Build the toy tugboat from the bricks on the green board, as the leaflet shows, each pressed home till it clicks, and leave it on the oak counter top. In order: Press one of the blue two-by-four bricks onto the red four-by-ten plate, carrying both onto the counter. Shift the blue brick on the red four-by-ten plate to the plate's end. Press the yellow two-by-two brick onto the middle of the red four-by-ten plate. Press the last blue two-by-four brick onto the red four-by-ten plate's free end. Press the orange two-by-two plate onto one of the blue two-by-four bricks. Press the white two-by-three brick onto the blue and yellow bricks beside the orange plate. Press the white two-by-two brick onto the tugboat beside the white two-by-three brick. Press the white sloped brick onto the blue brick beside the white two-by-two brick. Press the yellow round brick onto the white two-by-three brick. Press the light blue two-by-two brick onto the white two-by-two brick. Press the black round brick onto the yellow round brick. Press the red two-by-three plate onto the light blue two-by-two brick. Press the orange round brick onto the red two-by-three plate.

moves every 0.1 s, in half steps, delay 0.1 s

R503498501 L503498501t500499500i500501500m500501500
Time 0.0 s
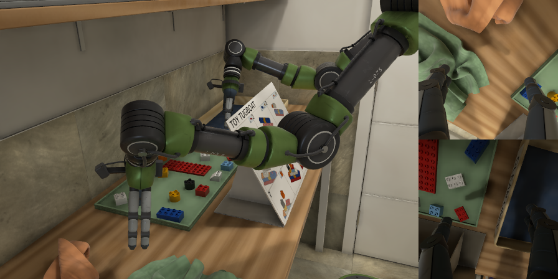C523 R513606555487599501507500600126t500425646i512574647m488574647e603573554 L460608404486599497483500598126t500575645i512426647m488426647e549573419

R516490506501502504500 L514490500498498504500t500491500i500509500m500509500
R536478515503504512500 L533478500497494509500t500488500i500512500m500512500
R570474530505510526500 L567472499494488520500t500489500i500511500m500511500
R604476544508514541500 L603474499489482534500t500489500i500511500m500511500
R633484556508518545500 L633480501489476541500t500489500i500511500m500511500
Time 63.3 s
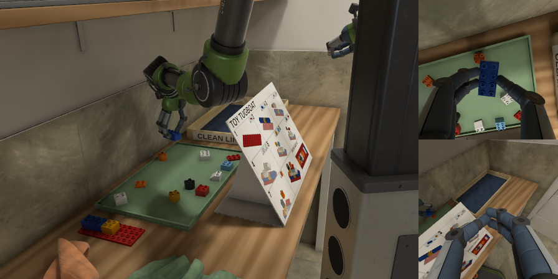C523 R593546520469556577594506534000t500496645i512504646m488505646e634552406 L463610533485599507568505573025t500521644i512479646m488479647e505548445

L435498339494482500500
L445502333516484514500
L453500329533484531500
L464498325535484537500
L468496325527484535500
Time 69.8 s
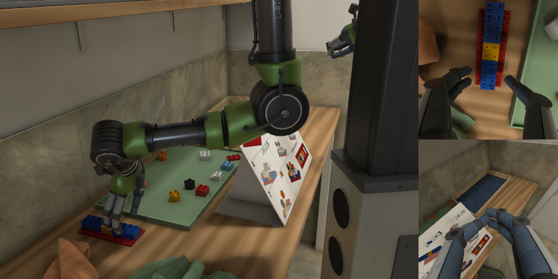C523 R592546521469556577594506533000t500496645i512504646m488505646e634552406 L444625430481598501539507592058t500538647i512463649m488463649e533553416

Lt500521497i500480497
Lt500509498m500490498
Li500496499
Lt500501499
L502492510502496500500t500492500i500508500m500509500
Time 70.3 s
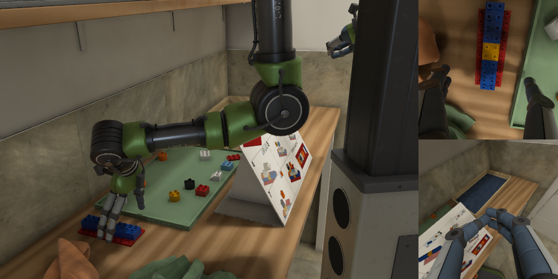C523 R592546521469556577594506533000t500496645i512504646m488505646e634552406 L444625430481598501539507592126t500575646i512426647m488426647e533553416

L499480528504492500500t500488500i500512500m500513500
L499474562510486506500
L498474598518478514500t500490499i500510499m500510499
L497482630526472519500t500490499i500510499m500511499
L497488648534468521500t500490500i500511500m500511500
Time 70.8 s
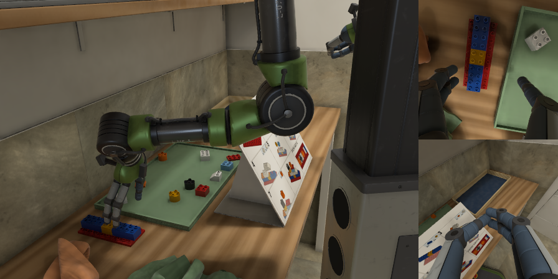C523 R592546521469556577594506533000t500496645i512504646m488505646e634552406 L444622438479598503533504594105t500562646i512439647m488439647e535553415

L497494658532466509500t500489500i500512500m500512500
L495498660524466492500t500488498i500512498m500513496
L491502660515466474500t500489495i500512494m500512493
L489508658503466464500t500488489i500512488m500513486
L489514642499470464500t500487486i500512486m500511488
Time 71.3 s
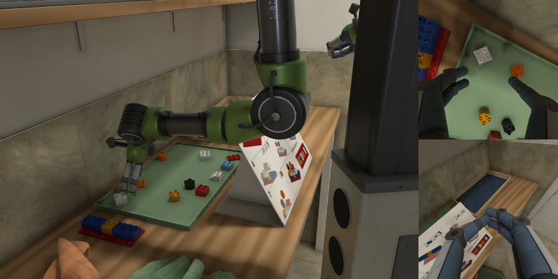C523 R593546521469556577594506533000t500496645i512504646m488505646e634552406 L443621471476596513507488599065t500543643i512460643m488461642e534553411

L494524612499476474500t500494496i500501500m500501500
L497524572500484484500t500491497i500505499m500505499
L501516536t500498497i500501498m500500499
Lt500493496i500507495m500506496
Lt500488494i500510495m500509496
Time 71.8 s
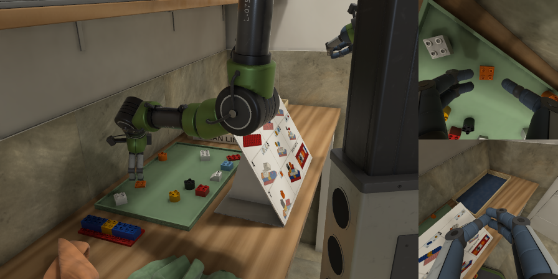C523 R592546521469556577594506533000t500496645i512504646m488505646e634552406 L442625490490599509492490599044t500530632i512469634m488469634e518554418

Lt500503499i500498499m500498499
Lt500505499i500498498m500498498
hold
hold
L500520500490500490500t500499500i500501500m500501500
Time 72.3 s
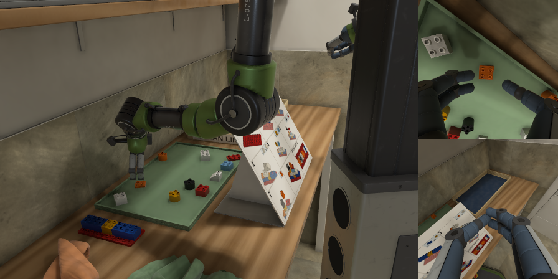C523 R592546521469556577594506533000t500496645i512504646m488505646e634552406 L442625490490599510492490599043t500531630i512470631m488471631e518554419

L498540498482500482500t500498500
L498552500480502480500i500501500
L498548498
L500532498
L502516498498500498500
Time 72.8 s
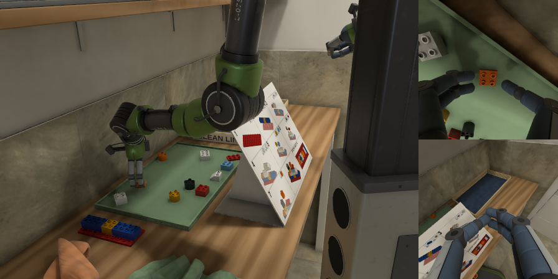C523 R592546521469556577594506534000t500496645i512504646m488505646e634552406 L442632490499600501492499600041t500530630i512471631m488471631e511553424

hold
hold
hold
hold
hold
Lt500496500i500504500m500504500
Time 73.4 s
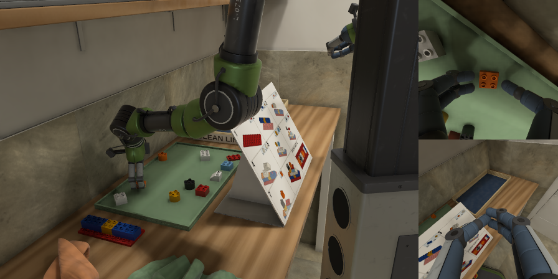C523 R592546521469556577594506533000t500496645i512504646m488505646e634552406 L442635490500600500492500600041t500529630i512471631m488472631e510553424

Lt500495500i500505500m500505500
Lt500495500i500505500m500505500
Lt500495500i500505500m500505500
Lt500495500i500505500m500505500
Lt500495500i500505500m500505500
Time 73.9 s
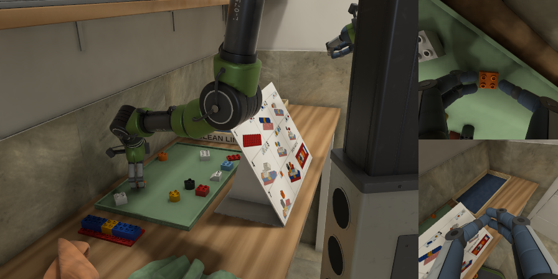C523 R592546521469556577594506533000t500496645i512504646m488505646e634552406 L442635490500600500492500600031t500525630i512476631m488476631e510553424

Lt500495500i500505500m500505500
Lt500495500i500505500m500505500
Lt500495500i500505500m500505500
Lt500499500i500505500m500501500
Lt500497498i500502499m500502499
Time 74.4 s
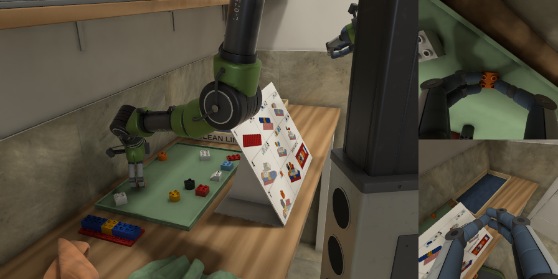C523 R592546521469556577594506533000t500496645i512504646m488505646e634552406 L442635490500600500492500600018t500518630i512483631m488483631e510553424

Lt500496497i500503498m500503498
L502496498t500494497i500504497m500504498
L500476498
L502454490502502502500t500495498i500504498m500504499
L505440456508508510500
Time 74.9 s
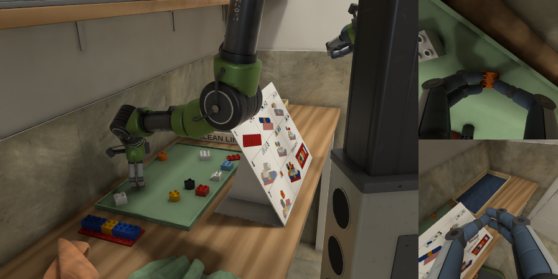C523 R592546521469556577594506533000t500496645i512504646m488505646e634552406 L442634490500600500492500600015t500516629i512484631m488484630e511553424

L512440416514516520500t500494497i500505498m500504498
L519456376521524536500m500505498
L523472354525530551500t500493496
L523486346517532548500
L521492346503532536500t500492495i500506497m500506497
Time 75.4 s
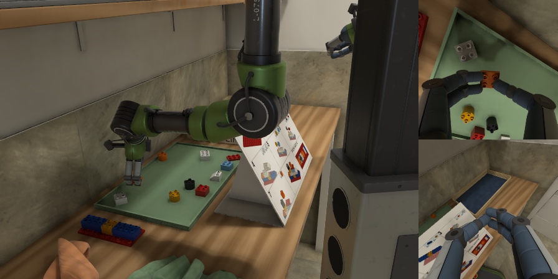C523 R592546521469556577594506534000t500496645i512504646m488505646e634552406 L443624474485598511504490599014t500516629i512484631m488484631e527554414

L517496350484532510500
L513500350470532481500t500491495i500507497m500507497
L509504352467532461500
L507508358469530453500t500490494i500508496m500508496
L506514382479524462500
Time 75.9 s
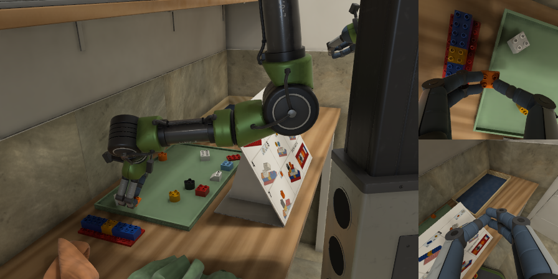C523 R593546521469556577594506533000t500496645i512504646m488505646e634552406 L446623445481598509527497596014t500516629i512484631m488484631e536553415

L508518412487518474500t500489493i500509495m500509495
L507516448
hold
Lt500487492i500510495m500510495
hold
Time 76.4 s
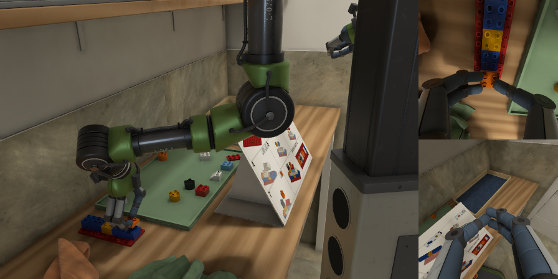C523 R592546521469556577594506534000t500496645i512504646m488505646e634552406 L448626428499600500538500592014t500516629i512484631m488484630e526554416

hold
hold
hold
L500506498500502498500
L500512496502504496500
L500514496
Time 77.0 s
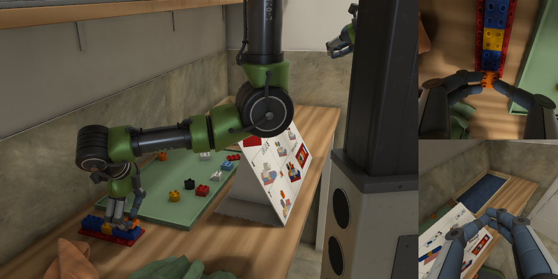C523 R592546521469556577594506533000t500496645i512504646m488505646e634552406 L448627428500600500538500592014t500516629i512484631m488484631e525554416

L500510498500504496500
L500510500500502498500
L500510500
L502520498
L502528498
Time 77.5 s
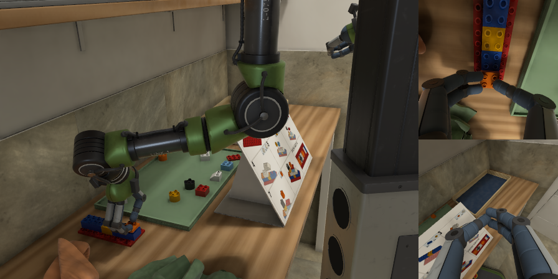C523 R592546521469556577594506533000t500496645i512504646m488505646e634552406 L448629427502600500540499591014t500516629i512484631m488484631e523554416

L502532498
L502532498
hold
L502528498
L502516498
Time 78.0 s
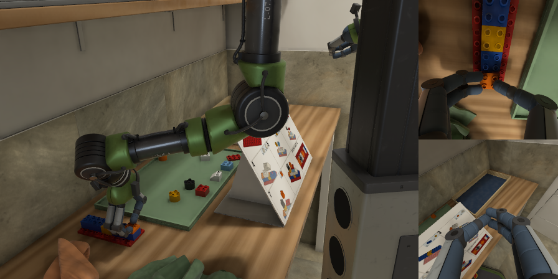C523 R593546520469556577594507533000t500496645i512504646m488505646e634552406 L448631427501600501541499591015t500516627i512484629m488484629e522554416

L502504498
L502502498
hold
hold
hold
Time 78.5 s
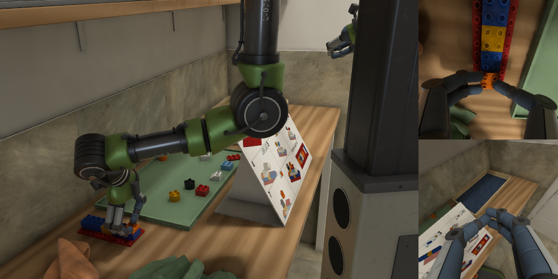C523 R593546521469556577594506533000t500496645i512504646m488505646e634553406 L448631427502600501541499591015t500516628i512484630m488484630e523554416

L502502498t500490495i500508497m500508497
L502500498t500496498i500503499m500503499
Lt500501500i500499500m500499500
L502496498t500502500i500498500m500498500
L502484498t500504500i500496500m500496500
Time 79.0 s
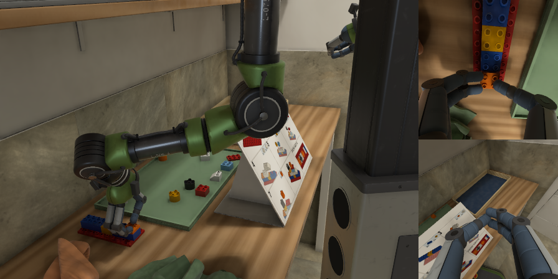C523 R593546521469556577594506533000t500496645i512504646m488505646e634553406 L448631427502600500540499591015t500516628i512484630m488484630e523554416

L502470498t500505500i500495500m500495500
L500460498t500506501i500494500m500494500
L502460500t500505501
L502472500
L502484500t500502501m500498501
